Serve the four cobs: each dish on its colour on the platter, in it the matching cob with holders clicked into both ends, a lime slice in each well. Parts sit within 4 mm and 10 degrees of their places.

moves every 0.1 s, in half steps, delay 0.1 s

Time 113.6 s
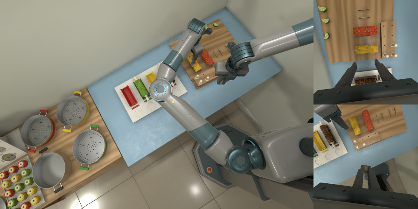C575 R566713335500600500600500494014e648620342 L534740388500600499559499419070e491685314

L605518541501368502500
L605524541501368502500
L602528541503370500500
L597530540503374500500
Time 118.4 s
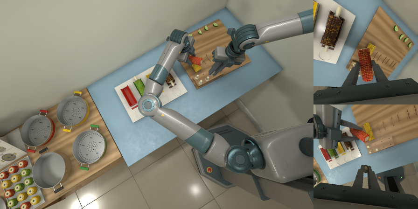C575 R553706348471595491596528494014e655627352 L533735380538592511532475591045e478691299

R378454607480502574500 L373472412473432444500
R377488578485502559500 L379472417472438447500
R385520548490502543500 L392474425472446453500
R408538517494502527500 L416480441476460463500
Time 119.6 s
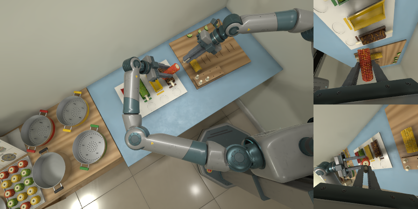C575 R521707365432571481573567487014e652655368 L502729360568571520472500596045e463697263

R495506497
R483516493498500501500
R474528491
R468534488
R471532488
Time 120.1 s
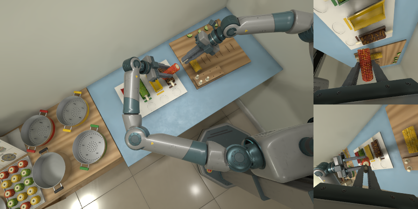C575 R519710365432571480573567487014e650657368 L502729360568571520472500596045e463697263

R475526490
R478524490
R478522490
R478524490
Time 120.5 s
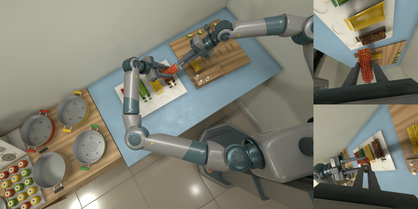C575 R514715363432571480573567487014e645660368 L501729360568571520472500596045e463697263

R481520490
R485516492
R492510494
R500502494
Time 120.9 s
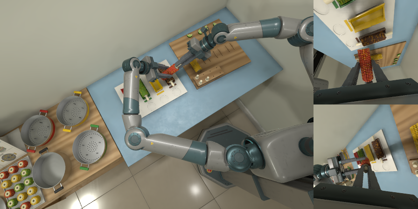C575 R511717363432571480573567487014e642662367 L500730359567572520472500596045e463697263

R506496498
R511490498
R514486501
hold
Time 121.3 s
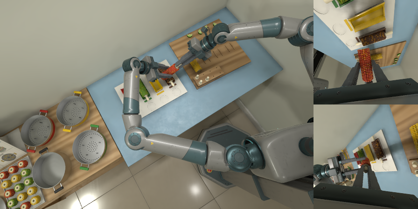C575 R512717363432571480573567487014e643661367 L501729360567571519472500596045e463697263

R508490501
hold
hold
hold
R506494498500500500516
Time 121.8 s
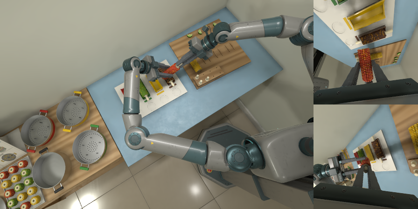C575 R513716363432571480573567487014e644661367 L502729360568571520472500596045e463697263

hold
hold
hold
hold
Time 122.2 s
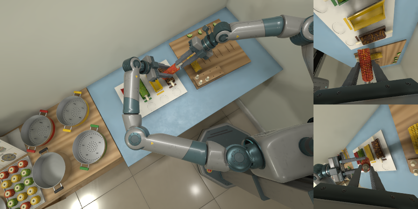C575 R513716363432571480573567487030e644660367 L502729360568571520472500596045e463697263

hold
R508490501
R522478504
R540462510
R560446514502500499500
R573460513503498492500 L503496497507508502500
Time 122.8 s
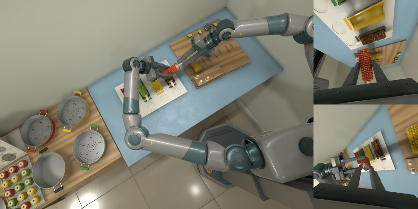C575 R517712364432571480573567487030e647659368 L502729360568571520472500596045e463697263

R575496506507498481500 L503496497521520506500
R577552497511496467500 L503496497542542511500e501504504
R583602491516496451500 L502498499564566518500
R597632487521496439500 L502498499579584524500
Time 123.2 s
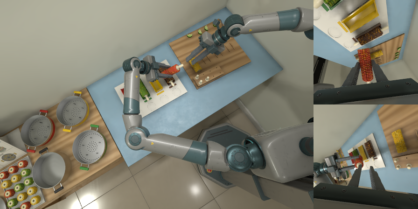C575 R529713365441579483581558490030e654653368 L502729360568571520487485598045e463698263

R613644486523496432500 L504498499589592526500
R623636485524494431500 L504496499593596527500
R629620483521494433500 L504496499593596527500
R617592485518496442500 L504496499593596527500
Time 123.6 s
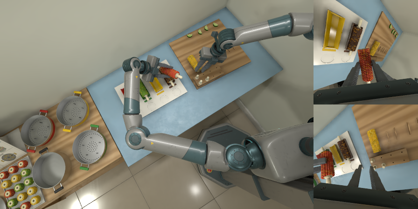C575 R547737363475596493597525498030e647647363 L502729360568571520539442571045e463700263

R593560488513496457500 L504496499593598527500
R562534491509498471500 L504496499595598526500
R533514495 L504496499595598526500e504516510
L504496499593598527500
